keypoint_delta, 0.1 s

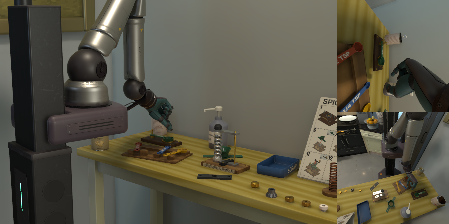R 3 413 1828, 65 76 9, -5 -8 100, 15, tips 16 26 124, 15 68 126, 6 43 74, -10 41 66, -21 39 60. Base. Camera 1281, 0 19 98, 100 0 0

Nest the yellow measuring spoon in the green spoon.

R511504452497500539484500528t500500500i500500500m500500500r500500500l501500499 B500500500
